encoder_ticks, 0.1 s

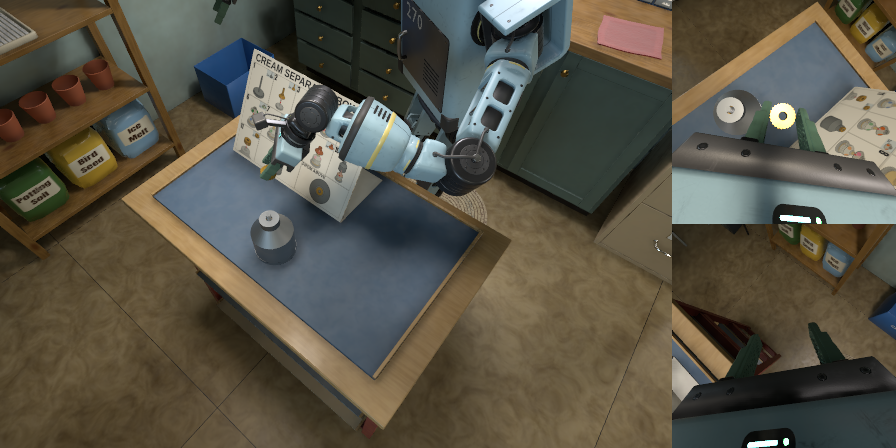R joints 110 64 -109 93 -108 54 43, 577 -440 215, 56 -7 -83, -12 -99 0, 66. L joints 72 46 -54 95 -119 73 20, 593 256 218, 54 -21 -82, -36 -93 1, 35. Torso joints 514. Base. Camera 655 889 903, -19 -53 -83, -94 34 0
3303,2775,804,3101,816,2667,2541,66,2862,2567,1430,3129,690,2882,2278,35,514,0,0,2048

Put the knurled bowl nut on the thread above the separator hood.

3303,2775,804,3101,816,2667,2541,66,2853,2586,1436,3088,661,2871,2309,0,514,0,0,2048
